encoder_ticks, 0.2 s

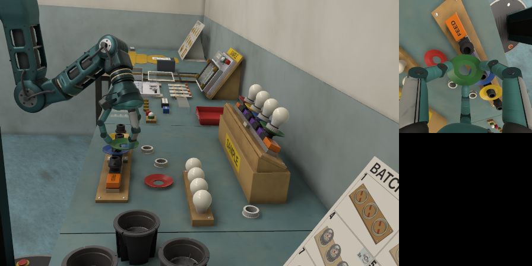R joints 2 -1 132 -29 -100 -145, 375 -63 915, 0 0 -100, -64 77 0, 62, tips 0 -38 152, 34 20 152, -35 20 152. Torso joints 711. Base. Camera 598 -1069 1318, -2 94 -34, 100 5 7
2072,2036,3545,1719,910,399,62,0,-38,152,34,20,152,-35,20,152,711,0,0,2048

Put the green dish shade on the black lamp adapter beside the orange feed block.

2153,2008,3560,1759,949,345,47,0,-26,149,17,10,147,-17,9,146,711,0,0,2048
